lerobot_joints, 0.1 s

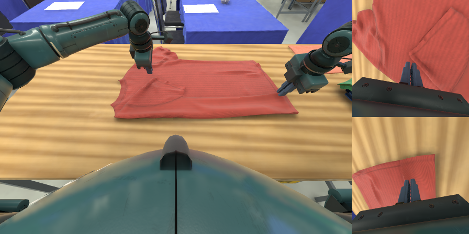R joints 99 72 -102 105 84 -75 118, 472 -380 861, 22 -1 -97, -97 -9 -22, 4. L joints 87 24 -86 79 74 -82 -36, 591 106 866, 28 -1 -96, -96 1 -28, 4. Torso joints 297. Base. Head 0 54. Camera 103 0 1215, 59 0 -81, 0 -100 0
{"right_j1.pos": 98.8, "right_j2.pos": 72.5, "right_j3.pos": -102.0, "right_j4.pos": 104.8, "right_j5.pos": 84.1, "right_j6.pos": -75.3, "right_j7.pos": 117.8, "right_grip.pos": 4, "left_j1.pos": 87.0, "left_j2.pos": 24.5, "left_j3.pos": -86.4, "left_j4.pos": 78.6, "left_j5.pos": 74.0, "left_j6.pos": -81.6, "left_j7.pos": -35.7, "left_grip.pos": 4, "t1.pos": 296.6, "forward.pos": 0.0, "left.pos": 0.0, "turn_left.pos": 0.0, "pan.pos": 0.0, "tilt.pos": 54.0}

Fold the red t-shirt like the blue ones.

{"right_j1.pos": 98.8, "right_j2.pos": 71.5, "right_j3.pos": -101.9, "right_j4.pos": 104.0, "right_j5.pos": 86.0, "right_j6.pos": -77.9, "right_j7.pos": 117.5, "right_grip.pos": 6, "left_j1.pos": 86.6, "left_j2.pos": 28.6, "left_j3.pos": -85.8, "left_j4.pos": 87.0, "left_j5.pos": 76.1, "left_j6.pos": -85.6, "left_j7.pos": -32.0, "left_grip.pos": 6, "t1.pos": 296.6, "forward.pos": 0.0, "left.pos": -0.2, "turn_left.pos": 0.0, "pan.pos": 0.1, "tilt.pos": 54.0}
